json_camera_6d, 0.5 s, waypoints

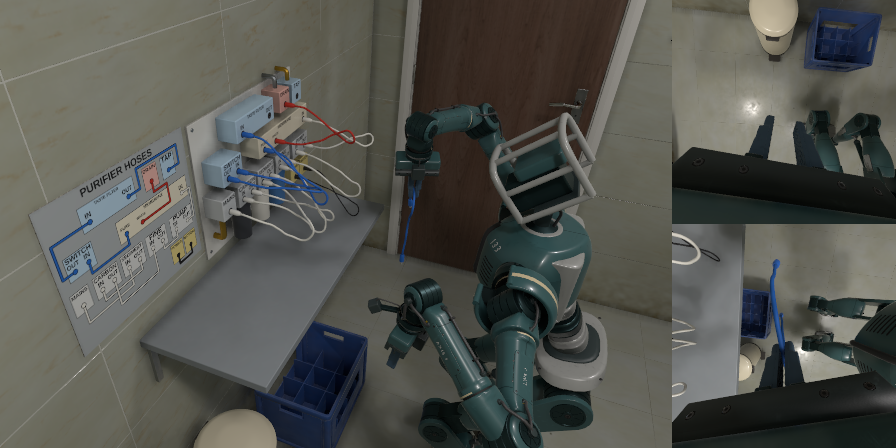R 209 -86 1351, 1 71 70, 100 2 -4, 5. L 135 300 1130, -18 75 63, 52 -47 71, 28. Base. Camera 1763, 1 -83 -56
{"right": {"position": [0.209, -0.086, 1.351], "rotation": [0.044, -0.704, 0.709, 0.999, 0.022, -0.041], "gripper": 0.005}, "left": {"position": [0.135, 0.300, 1.130], "rotation": [-0.833, -0.461, 0.304, 0.521, -0.472, 0.711], "gripper": 0.028}, "base": [0.000, 0.000, 0.000]}

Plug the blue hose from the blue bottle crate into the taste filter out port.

{"right": {"position": [0.211, -0.177, 1.290], "rotation": [0.045, -0.704, 0.709, 0.999, 0.022, -0.041], "gripper": 0.000}, "left": {"position": [0.136, 0.210, 1.070], "rotation": [-0.833, -0.461, 0.304, 0.521, -0.472, 0.711], "gripper": 0.028}, "base": [0.000, 0.000, 0.000]}
